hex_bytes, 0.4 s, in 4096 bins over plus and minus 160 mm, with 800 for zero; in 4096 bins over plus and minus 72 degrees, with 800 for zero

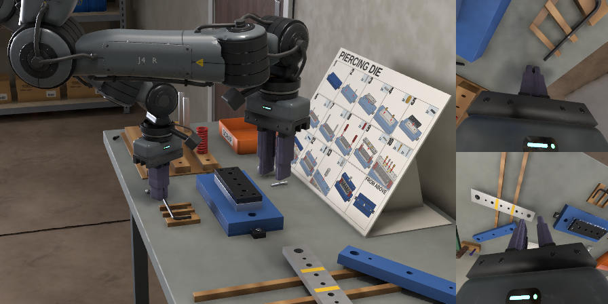R 81 419 1035, 0 100 0, -74 0 68, 24. L -136 591 1316, 0 100 0, -67 0 -74, 3. Base. Camera 605, 0 35 94, 100 -1 0

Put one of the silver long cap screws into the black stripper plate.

800800800800800800C0B7FF7FE68E80080288EFFF800800800
